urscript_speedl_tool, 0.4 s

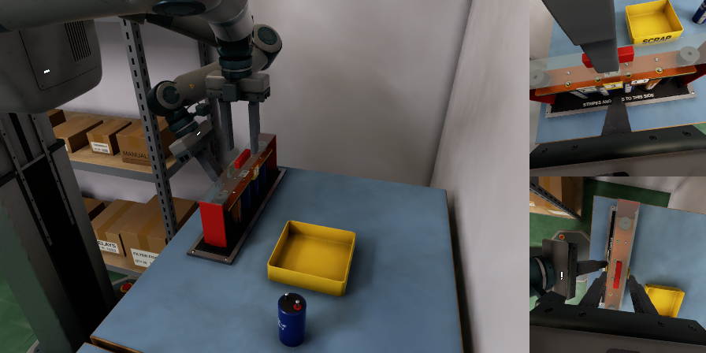R -65 384 777, 0 100 0, 94 0 -33, 50. L -115 507 795, 49 85 -18, -33 0 -94, 0. Base. Camera 557, -2 52 86, 100 3 0

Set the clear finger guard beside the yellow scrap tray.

speedl(in_tool([-0.001, -0.003, 0.025, 0.00, 0.00, 0.00]), a=5) # right
rq_move(155) # right
speedl(in_tool([0.000, -0.001, 0.037, 0.00, 0.00, 0.00]), a=5) # left
rq_move(255) # left
set_base([0.000, 0.000, 0.000])
